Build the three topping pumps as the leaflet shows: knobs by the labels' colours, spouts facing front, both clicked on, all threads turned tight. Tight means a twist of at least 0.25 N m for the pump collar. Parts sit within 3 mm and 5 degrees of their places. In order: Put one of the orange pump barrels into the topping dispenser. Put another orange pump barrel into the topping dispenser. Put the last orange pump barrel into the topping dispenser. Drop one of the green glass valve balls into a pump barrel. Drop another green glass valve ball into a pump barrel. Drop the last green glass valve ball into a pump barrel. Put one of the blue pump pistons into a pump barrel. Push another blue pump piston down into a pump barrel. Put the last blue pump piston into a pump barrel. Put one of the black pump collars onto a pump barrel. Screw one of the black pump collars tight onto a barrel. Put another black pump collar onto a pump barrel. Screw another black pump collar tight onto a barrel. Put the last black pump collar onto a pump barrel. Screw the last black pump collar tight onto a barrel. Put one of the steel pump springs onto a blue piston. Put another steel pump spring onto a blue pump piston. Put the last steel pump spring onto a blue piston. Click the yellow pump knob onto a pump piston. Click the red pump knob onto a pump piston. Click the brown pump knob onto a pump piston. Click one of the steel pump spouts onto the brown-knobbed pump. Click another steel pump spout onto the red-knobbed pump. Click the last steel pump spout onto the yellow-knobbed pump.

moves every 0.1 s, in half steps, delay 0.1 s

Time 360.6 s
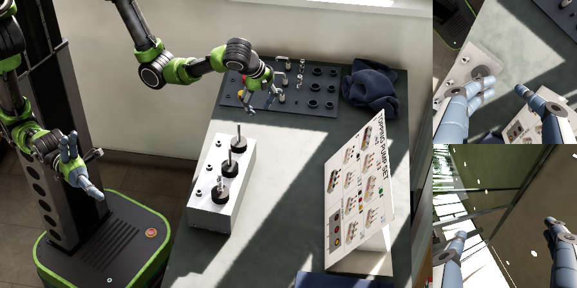C546 R415753482543431443459428556126t500425646i512574647m488574647e339819586 L522828612500600499594501534031t500525645i512476647m488476647e441814645

L561540634501466498500
L561542634501468498500
L561544634501468498500
L560546632500468500500
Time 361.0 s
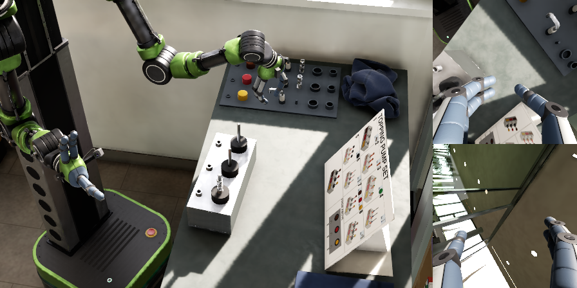C546 R415753482544431443459428556126t500425646i512574647m488574647e339819586 L532834633500600500586500551031t500525645i512476647m488476647e443815651

L560546632500470500500
L560548632500470500500
L560550632501472498500
L560550630501472498500
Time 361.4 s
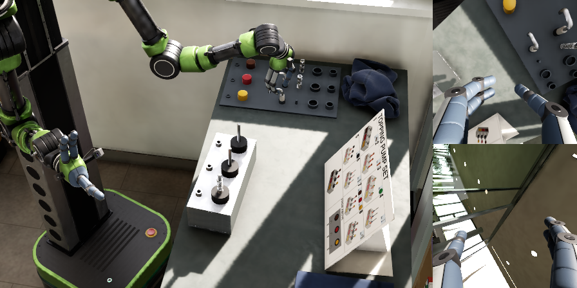C546 R415753482544431443459428556126t500425646i512574647m488574647e339819586 L542842654499600499576501565031t500525645i512476647m488476647e448813657

L558550630501472498500
L558550630502474500500
L558550630502476500500
L558550630502476500500
